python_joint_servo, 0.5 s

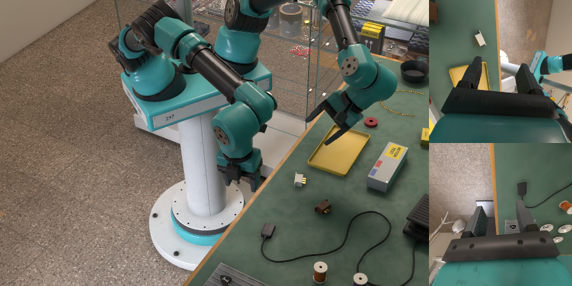R joints -10 51 59 -13 77 -117, 764 -195 149, -6 11 -99, 75 66 2, 56. L joints -11 50 62 23 81 -56, 703 68 157, -26 -63 -73, -82 -25 51, 66. Camera 1705 -646 1183, -70 29 -66, 43 90 -6
right.servo_j([-0.178, 0.885, 1.023, -0.233, 1.348, -2.037])
right.gripper.move(0.056)
left.servo_j([-0.195, 0.869, 1.077, 0.402, 1.415, -0.978])
left.gripper.move(0.066)

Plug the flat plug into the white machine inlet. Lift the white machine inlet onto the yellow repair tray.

right.servo_j([-0.155, 1.073, 0.761, -0.215, 1.453, -2.062])
left.servo_j([-0.248, 1.071, 0.836, 0.235, 1.540, -1.811])
